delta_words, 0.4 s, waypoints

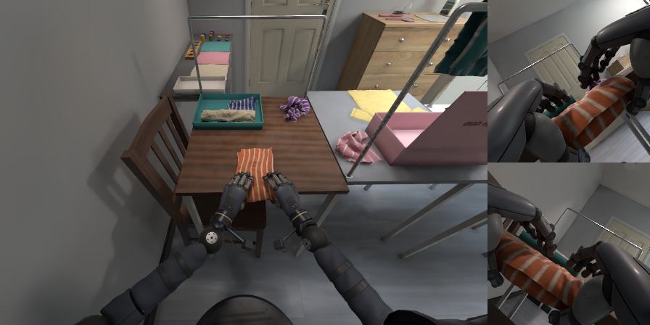R 91 573 389, -37 56 74, -25 -83 50, 69, tips 15 5 125, 21 90 126, 4 89 125, -13 87 122, -27 89 109. L 14 580 391, 35 56 75, -24 83 -51, 80, tips 15 0 125, 21 -94 125, 4 -96 125, -13 -92 122, -28 -94 107. Base. Head -4 48. Camera 1347, 0 74 67, 100 0 0

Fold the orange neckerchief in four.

R right 2 up 2 near 8 tipnear 1 close 9t500506500i500497500m500494500r500496500l500496500 L left 2 up 4 near 9 tipnear 1 tipleft 1 close 14t500494500i500509500m500509500r500505500l500505502 B500500500
